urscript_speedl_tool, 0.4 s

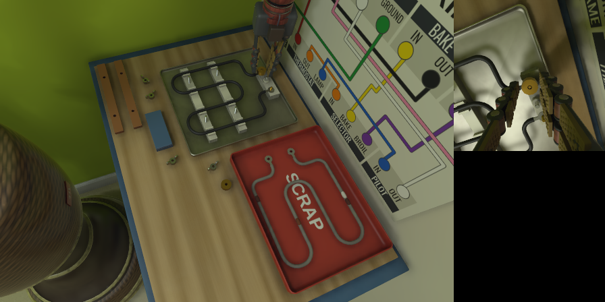R 138 586 556, 0 100 0, 100 0 5, 30. Camera 651, 6 89 44, 100 -7 0

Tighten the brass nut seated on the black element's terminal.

speedl(in_tool([0.000, 0.000, -0.033, 0.00, 0.00, -2.11]), a=5)
rq_move(196)
